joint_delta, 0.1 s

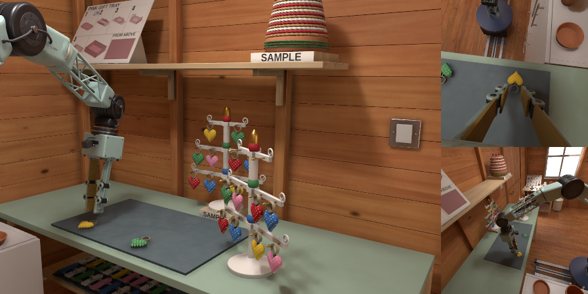R joints -22 61 60 5 71 20, 901 371 78, -22 -1 -97, 0 100 -1, 36. Torso joints 157. Base. Camera 81 -736 510, 80 57 -17, 58 -81 1

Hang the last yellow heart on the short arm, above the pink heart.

R502501501505497494500 B500500500
